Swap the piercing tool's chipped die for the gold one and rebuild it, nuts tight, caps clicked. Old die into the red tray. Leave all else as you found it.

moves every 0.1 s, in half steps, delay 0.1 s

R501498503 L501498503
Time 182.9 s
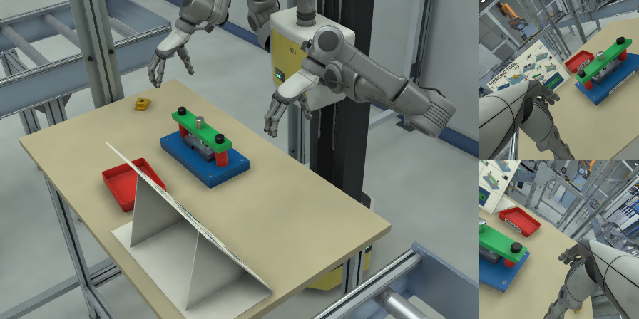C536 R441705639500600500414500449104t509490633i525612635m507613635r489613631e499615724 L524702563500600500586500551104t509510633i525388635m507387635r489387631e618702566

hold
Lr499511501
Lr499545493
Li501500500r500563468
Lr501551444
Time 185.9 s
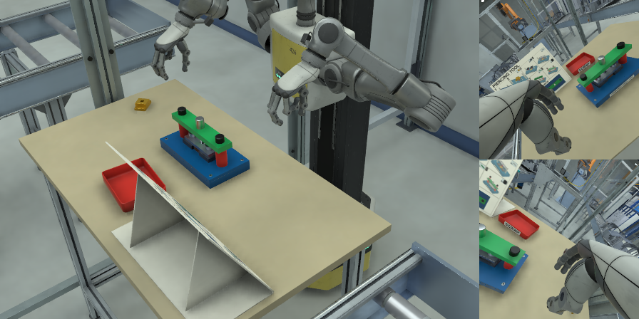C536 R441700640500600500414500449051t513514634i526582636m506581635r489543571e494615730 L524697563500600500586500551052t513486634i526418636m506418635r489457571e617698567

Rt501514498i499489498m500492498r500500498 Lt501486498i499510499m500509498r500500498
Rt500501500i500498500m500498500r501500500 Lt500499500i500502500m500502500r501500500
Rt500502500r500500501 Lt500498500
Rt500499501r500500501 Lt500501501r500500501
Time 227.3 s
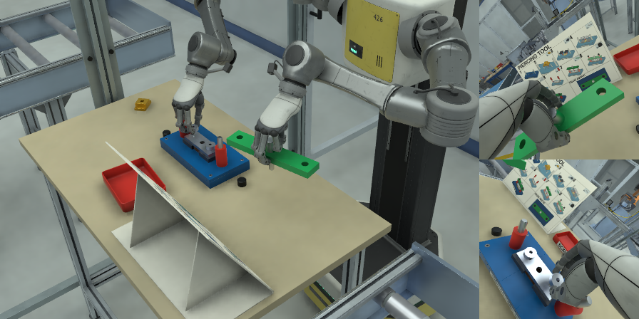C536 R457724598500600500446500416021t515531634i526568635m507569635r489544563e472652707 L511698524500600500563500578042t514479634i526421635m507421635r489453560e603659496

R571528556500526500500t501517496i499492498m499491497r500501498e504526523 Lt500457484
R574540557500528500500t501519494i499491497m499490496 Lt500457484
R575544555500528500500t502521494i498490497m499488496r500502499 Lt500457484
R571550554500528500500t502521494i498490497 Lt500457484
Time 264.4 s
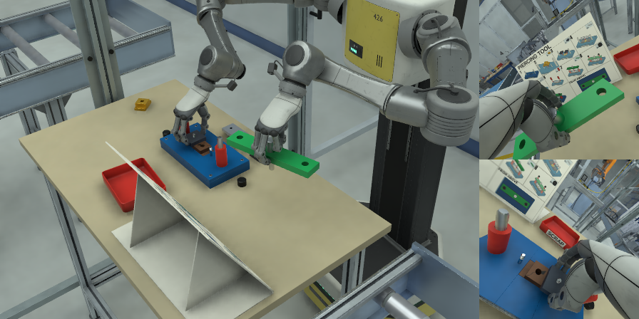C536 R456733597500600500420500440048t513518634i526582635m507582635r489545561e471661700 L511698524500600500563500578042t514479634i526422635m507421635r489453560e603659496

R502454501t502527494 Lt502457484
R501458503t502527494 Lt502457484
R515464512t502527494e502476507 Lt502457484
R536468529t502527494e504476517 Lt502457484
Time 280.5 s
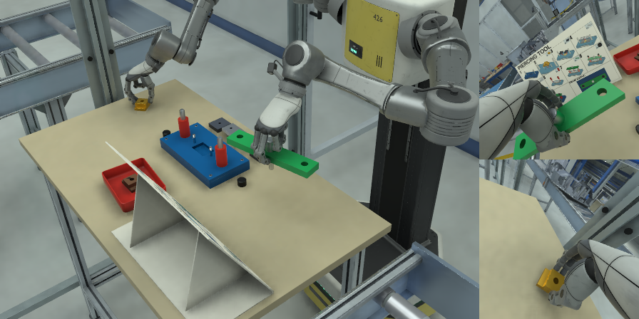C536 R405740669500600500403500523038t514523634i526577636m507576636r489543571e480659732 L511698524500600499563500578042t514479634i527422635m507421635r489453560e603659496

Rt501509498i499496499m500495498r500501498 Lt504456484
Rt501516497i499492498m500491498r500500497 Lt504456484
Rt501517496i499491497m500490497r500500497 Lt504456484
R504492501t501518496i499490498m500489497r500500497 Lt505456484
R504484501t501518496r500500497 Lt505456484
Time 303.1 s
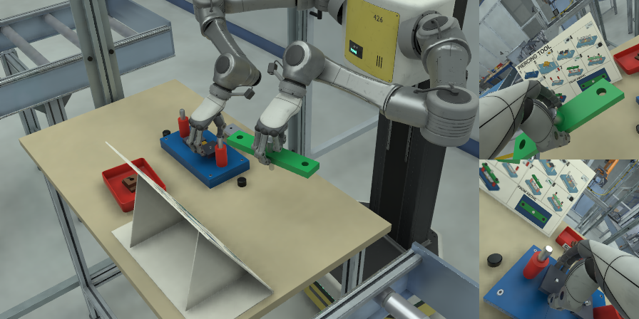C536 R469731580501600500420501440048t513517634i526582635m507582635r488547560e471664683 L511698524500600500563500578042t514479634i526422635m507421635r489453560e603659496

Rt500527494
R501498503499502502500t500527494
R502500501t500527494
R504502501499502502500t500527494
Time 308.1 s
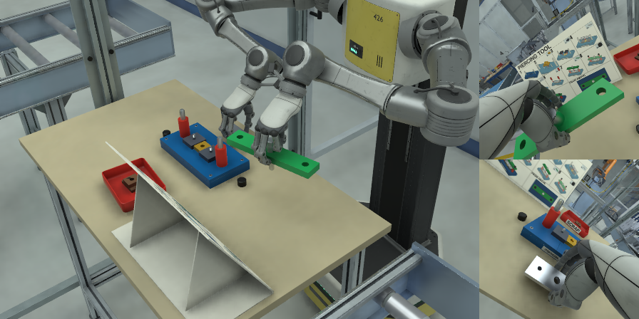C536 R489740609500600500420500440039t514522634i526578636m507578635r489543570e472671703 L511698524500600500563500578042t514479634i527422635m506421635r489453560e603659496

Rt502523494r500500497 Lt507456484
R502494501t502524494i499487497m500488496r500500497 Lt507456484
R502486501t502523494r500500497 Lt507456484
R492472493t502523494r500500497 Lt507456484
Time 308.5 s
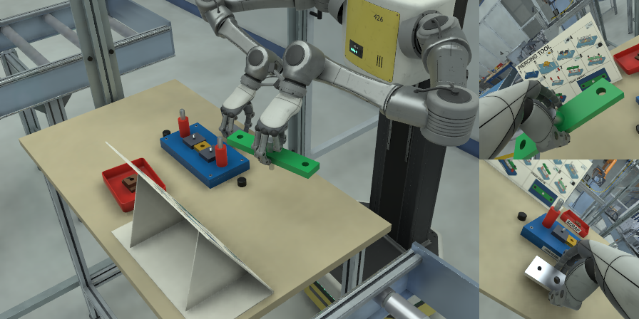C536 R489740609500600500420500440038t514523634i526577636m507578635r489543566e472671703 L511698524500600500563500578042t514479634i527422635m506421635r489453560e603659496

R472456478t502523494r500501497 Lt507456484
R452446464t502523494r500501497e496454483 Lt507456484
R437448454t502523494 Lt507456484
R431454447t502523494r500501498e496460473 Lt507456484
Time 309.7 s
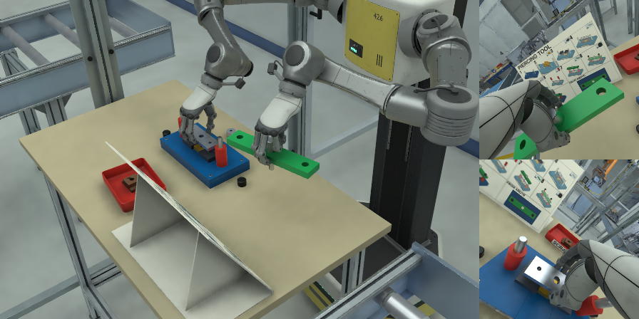C536 R462727589500600501420500440038t514523634i526577636m507578635r489547560e470659692 L511698524500600500563500578042t514479634i527422635m506421635r489453560e603658496

Rt502523494 Lt507456484
Rt502523494 Lt507456484
R503498503498500499500t503523494 Lt507456484i497523493
R501500503499502497500t503523494 Lt507456484
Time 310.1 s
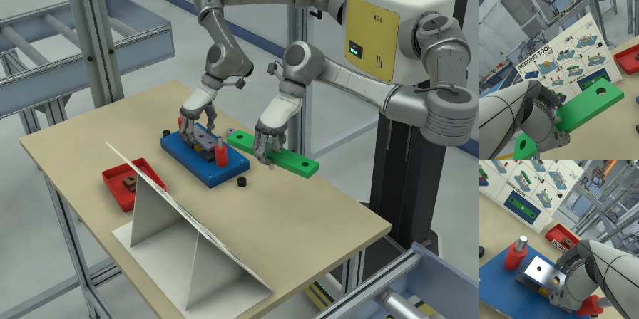C536 R462727589500600500420500440038t514523634i526577636m507578635r489547560e470659692 L511698524500600500563500578042t514479634i527422635m506421635r489453560e603659496

R500502504t503523494 Lt507456484
R501506503498502499500t503523494 Lt507456484
R504510501t503523494 Lt507456484
R503512499t503523494 Lt507456484
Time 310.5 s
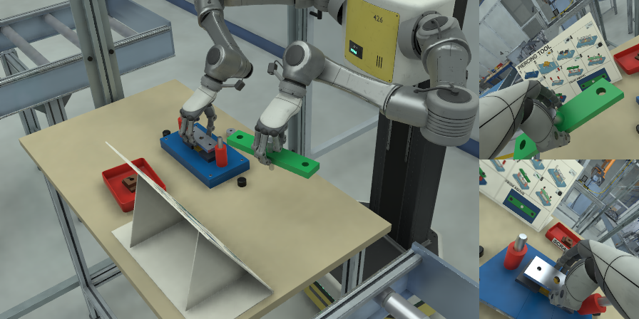C536 R462729589501600499419500441038t514523634i526577636m507578635r489547560e470660692 L511698524500600500563500578042t514479634i526422635m506422635r489453560e603659496

R502510501t503523494 Lt507456484
R502504505t503524494 Lt507456484
R502498507t503524494 Lt507456484
R500498504t503524494 Lt507456484
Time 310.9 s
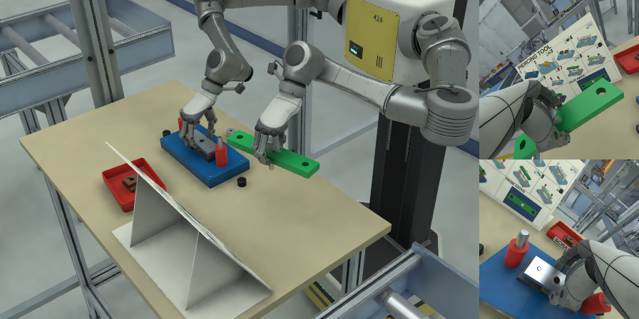C536 R462731589501600499419500441038t514523634i526577636m507578635r489547560e470662693 L511698524500600500563500578042t514479634i526422635m506422635r489453560e603659496

Rt503524494 Lt507456484
R506496500 Lt507456484
R506498500 Lt507456484
R504498501 Lt507456484
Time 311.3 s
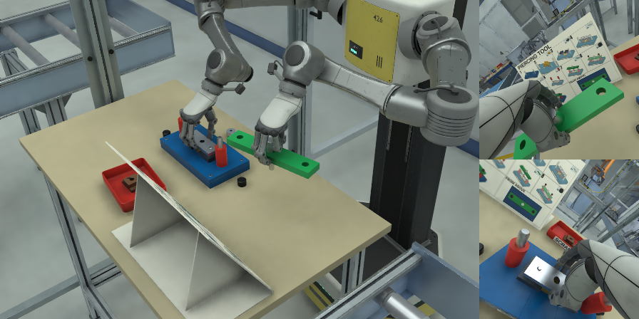C536 R462732589501600499419500441038t514523634i526577636m507578635r489547560e470662692 L511698524500600500563500578042t514479634i526422635m506422635r489453560e603659496

R501498503 Lt507456484
Lt507456484
Lt507456484
Lt507456484
Lt507456484
R501496503 Lt507456484
R501500503 Lt507456484
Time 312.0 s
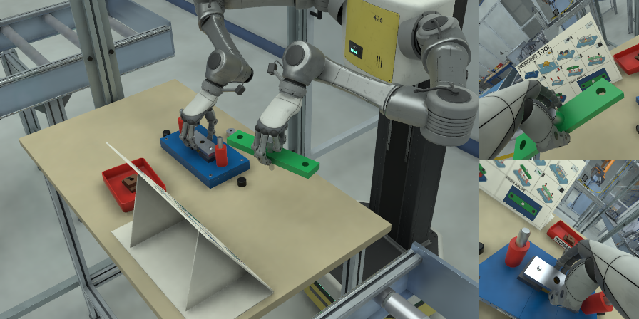C536 R462732589501600499419500441038t514523634i526577636m507578635r489547560e470663692 L511698524500600500563500578042t514479634i526422635m506422635r489453560e603659496

Lt507456484
Lt507456484
Lt507456484
Lt507456484
Lt507456484
R503498503t502512498i499493499m499494499 Lt507456484
Rt500499500i500499500m500499500 Lt506456484
R503496503i500501500m500501500 Lt506456484
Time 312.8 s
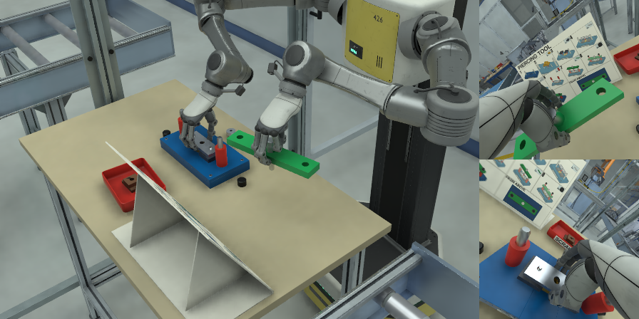C536 R462733589501600499419500441040t514522634i526578636m507578636r489547560e470663692 L511698524500600500563500578042t514479634i526422635m506422635r489453560e603659496

Lt506456484
Rt500500499i500501500m500501500 Lt506456484i497523493
Rt500499500i500501500m500501500 Lt506456484
Rt499496500i500505500m500505500 Lt506456484m500521492
Rr500498505 Lt506456484
R501490503t500498500m500502500 Lt506456484
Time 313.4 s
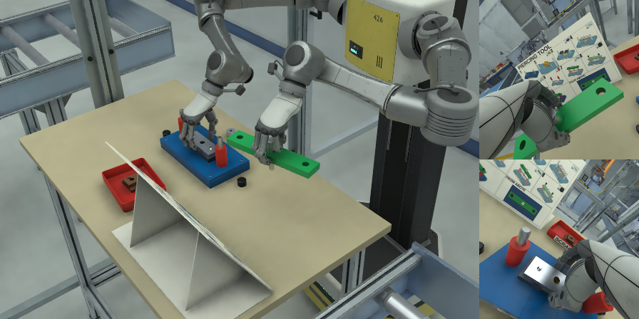C536 R462733589501600499419500441046t513519634i526581636m507581636r489547560e470663692 L511698524500600500563500578042t514479634i526422635m506422635r489453560e603659496

R501476503r500499506 Lt506456484
R519466507t500501500r500499506 Lt506456484
R549470517i499500500r500499505e499480504 Lt506456484
R575484527502498501500e499488504 Lt506456484
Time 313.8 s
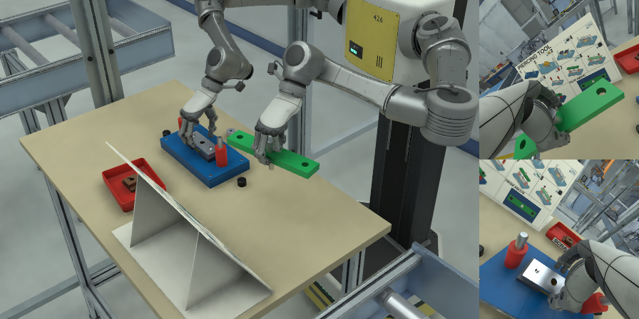C536 R464728590501600499419500441050t513518634i526584636m507583636r489544569e470660693 L511698524500600500563500578042t514479634i526422635m507421635r489453560e603658496

R592498534r500499502e499504502 Lt506456484
R600510535e498516495 Lt506456484
R600514535e499520487 Lt506456484
R589526531502498501500e500528483 Lt506456484
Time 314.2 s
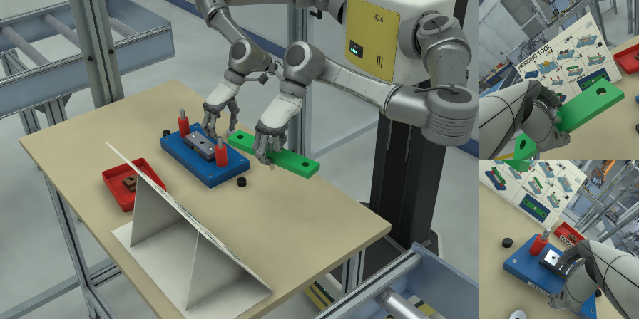C536 R481728595500600499419500441049t513518634i525584636m507583636r489543571e470661694 L511698524500600500563500578042t514479634i526422635m507421635r489453560e603659496

R571544526 Lt506456484
R547542516 Lt506456484
R522524509 Lt506456484
Lt506456484
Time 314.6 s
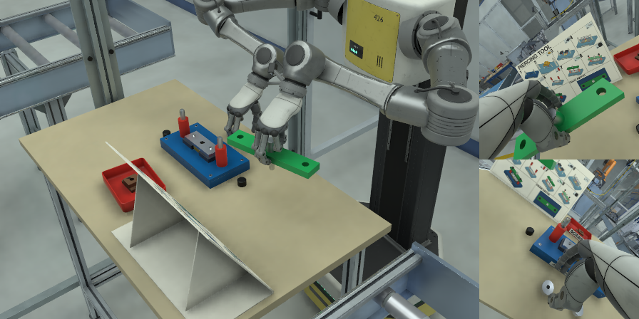C536 R495735600500600500420499440049t513518634i525584636m507583636r489543571e471668691 L511698524500600500563500578042t514479634i526422635m507421635r489453560e603659496

Lt506456484
Lt506456484
R500506504t501503500i500496500m500496500 Lt506456484
R500522504t501505500i500494500m500494500 Lt506456484
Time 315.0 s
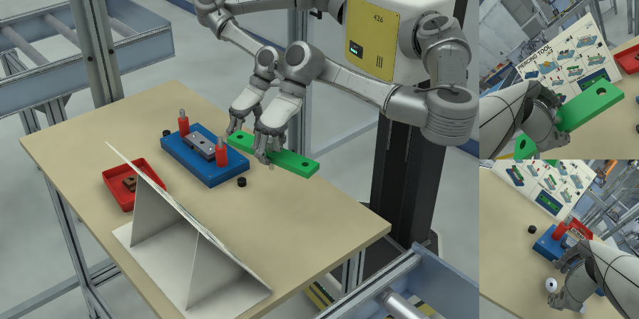C536 R496736600500600500420500440049t513518634i525584636m507583636r489543571e471669690 L511698524500600500563500578042t514479634i526422635m507421635r489453560e603659496

R500532504i500494500 Lt506456484
R501528503t501504500i500494500m500494500 Lt506456484
R501520503t501504500i500494500m500494500 Lt506456484
R501510503i500494500m500494500 Lt507456484
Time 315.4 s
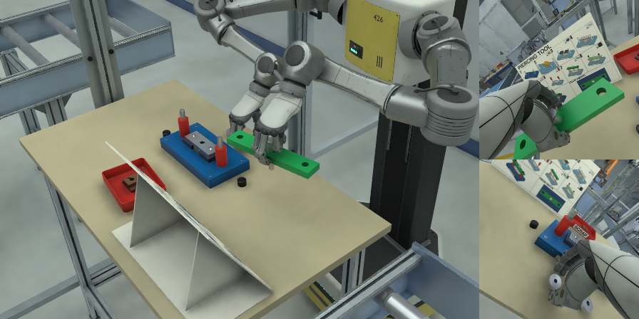C536 R496742600500600500420500440036t514523634i525576636m507575636r489543571e471673691 L511698524500600500563500578042t514479634i526422635m507421635r489453560e603659496

Rt501504500i500494499m500494499 Lt507456484
R504500501t501504500i500494499m500494499 Lt507456484
Rt501504500i500495500m500495500 Lt507456484
Rt500499500i500499500m500496500 Lt507456484
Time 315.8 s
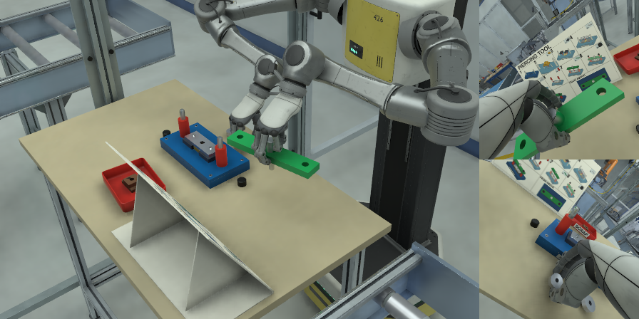C536 R496743600500600500420500440025t515527634i525569635m507568635r489543571e471675691 L511698524500600500563500578042t514479634i526422635m507421635r489453560e603659496

Rt500505499m499499499r500500499 Lt507456484
Rt501511497i499497498m499497498r500500497 Lt507456484
Rt501514497i499496498 Lt507456484
Rt500509498i500496499r500500497 Lt507456484
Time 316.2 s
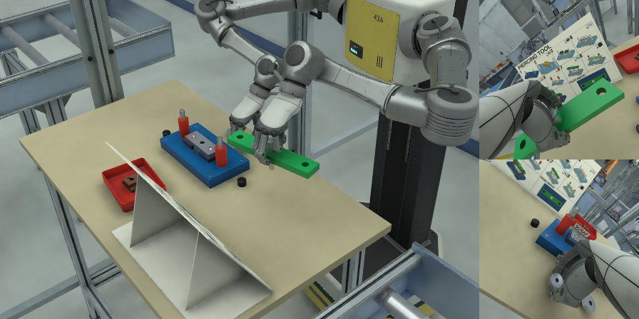C536 R496743600500600500420500440022t515529634i525569635m506567635r489543569e471675691 L511698524500600500563500578042t514479634i526422635m507421635r489453560e603659496

R501494503t500508498i500495499m500496498r500500497 Lt507456484
R501486503t500507499r500500497 Lt507456484
R490472494t500508499r500500497e496472499 Lt507456484
R471454480500498500500t500508498m500496499r500501497e496454494 Lt507456484
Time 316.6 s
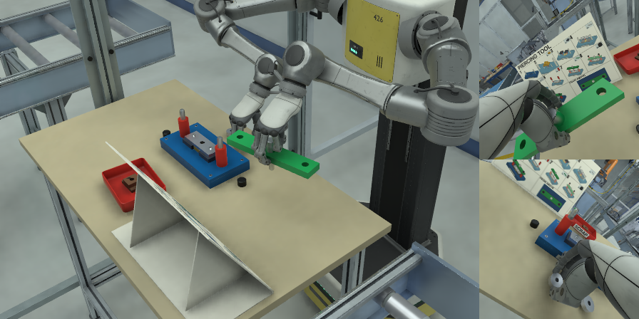C536 R496742600500600500420500440022t515529634i526568635m507567634r489543566e471674691 L511698524500600500563500578042t514479634i526422635m507421635r489453560e603659496

R452442464500494500500t500510498i499495499m500495499r500501497e496446494 Lt507456484
R438444454500494500500t500512497i499494499r500501497e497452490 Lt507456484
R432448450500494500500t500513497i499493498m500494498r500501498e499456487 Lt507456484
R430450449498492499500t500513497e499458487 Lt507456484
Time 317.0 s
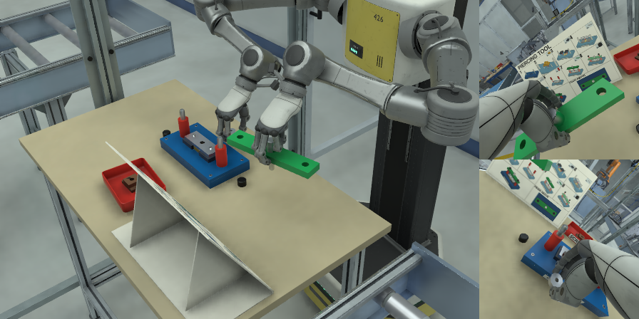C536 R485731592500600501422501437022t515530634i526568635m507567635r489544562e470664689 L511698524500600500563500578042t514479634i526422635m507421635r489453560e603659496

R432456450497492501500t500514497i499492498m500493498r500502499 Lt507456484
R435470453497494501500t500514496 Lt507456484
R453490467t500514496 Lt507456484
R476504484t500514496m499493497 Lt507456484
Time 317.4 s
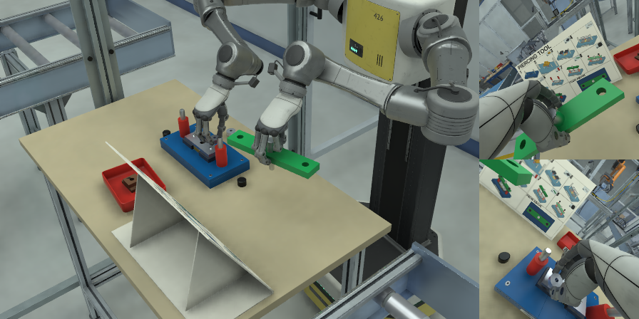C536 R471724581501600500425501434021t515530634i526568635m507567635r489546561e470657686 L511698524500600500563500578042t514479634i526422635m507421635r489453560e603658496

R496510499t500514497 Lt507456484
R502506505499500502500t500510498i499494498m500495498 Lt507456484
Rt500510498 Lt507456484
Rt500510497 Lt507456484
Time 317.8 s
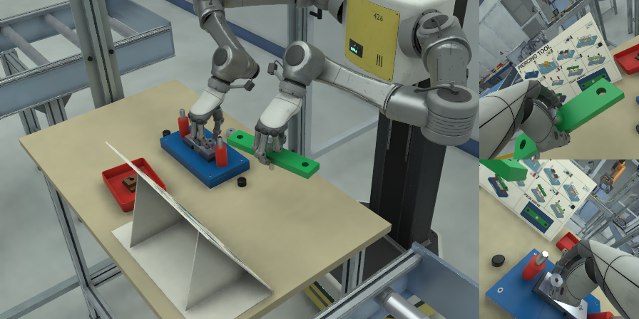C536 R469726580500600500425500433021t515529634i526567635m507566635r489546561e470659684 L511698524500600500563500578042t514479634i526422635m507421635r489453560e603658496

Rt500511497 Lt507456484
Rt500511498i499495499 Lt507456484
R499500502t500511498 Lt507456484
R499504502t500511498 Lt507456484
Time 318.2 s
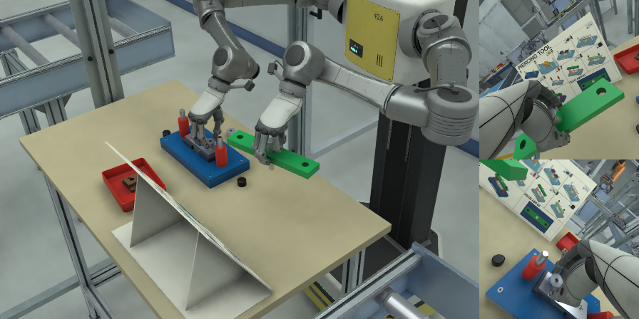C536 R469726580500600500425500434022t515529634i526568635m507566635r489546561e470659684 L511698524500600500563500578042t514479634i526422635m507421635r489453560e603658496

R501508503t500511497 Lt507456484
R501508503500512500500t500511497 Lt507456484
R501504503500534500500t500511497e501506470 Lt507456484
R501500503500550500500t500512497 Lt507456484
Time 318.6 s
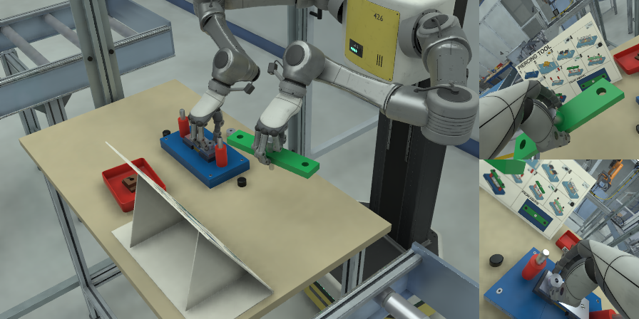C536 R468728580500600500421500438022t515529634i526567636m507566635r489546561e471660684 L511698524500600500563500578042t514479634i526422635m507421635r489453560e603658496

R504500501502558501500t500514497i499494498m499495498 Lt507456484
R502498501502546501500t500515497m499494498 Lt507456484
R502500501501524503500t500516496i499493498m500494497 Lt507456484
Rt500516496i499494498 Lt507456484
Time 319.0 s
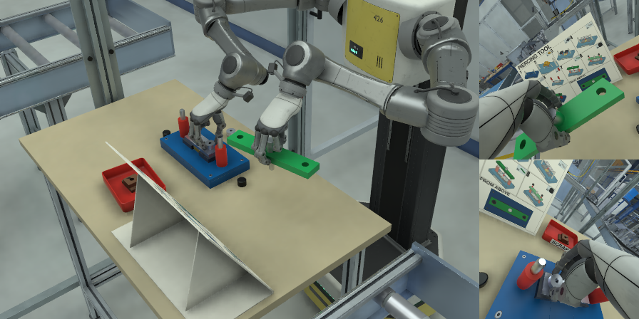C536 R468728580500600500405501468021t515528634i526567635m507566635r489546561e471661676 L511698524500600500563500578042t514479634i526422635m507421635r489453560e603659496

Rt500516496 Lt507456484
Rt500516496 Lt507456484
R501498503t500508498i499497499m500497499 Lt507456484
Rt500501500i500500501m499500500 Lt507456484
Rt500499500i500501500m500501500 Lt507456484
Lt507456484
Rt500499500i500501500m500501500 Lt507456484
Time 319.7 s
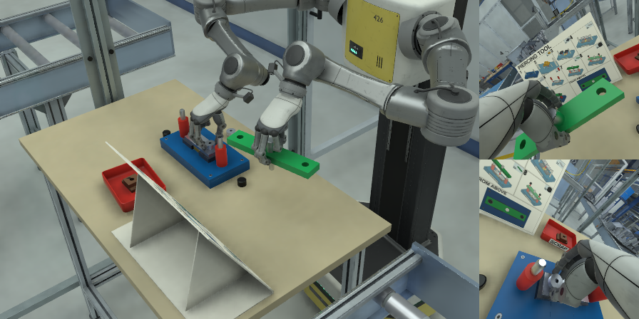C536 R468728580500600501405500469024t515527635i526568636m507567635r489546561e472662674 L511698524500600500563500578042t514479634i526422635m507421635r489453560e603659496

Ri500501500m500501500 Lt507456484
R507498520t499496500i500505500m500505500 Lt507456484
R516498552498500499500t499495499i500508500m500509500r500498505 Lt507456484
R499498551t500497499r500499506 Lt507456484
R460500514t500501500i499500499r500499506e497498514 Lt507456484
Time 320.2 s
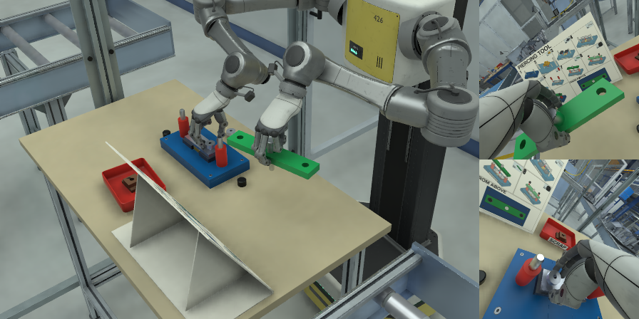C536 R470728586500600500405500469038t514522634i527579636m507574635r489545563e471662681 L511698523500600500563500578042t514479634i526422635m507421635r489453560e603659496

R453500460i499499499r500499505e505496465 Lt507456484
R487498418t500502500r500498504e512502419 Lt507456484
R535498428r500499503 Lt507456484
R571494472t502512499 Lt507456484
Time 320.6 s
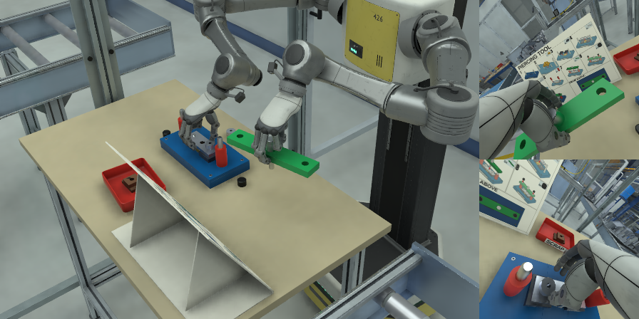C536 R463728580501600501405501469047t512513635i525577635m507577635r489544569e472661675 L511698524500600499563500578042t514479634i526422635m507421635r489453560e603659496

R556498537499502502500t502513499r500500501 Lt507456484
R515498588t501504500e486496568 Lt507456484
R468500582t500500501 Lt507456484m499522491
R438500532t500498501i499494500m499492499 Lt507456484
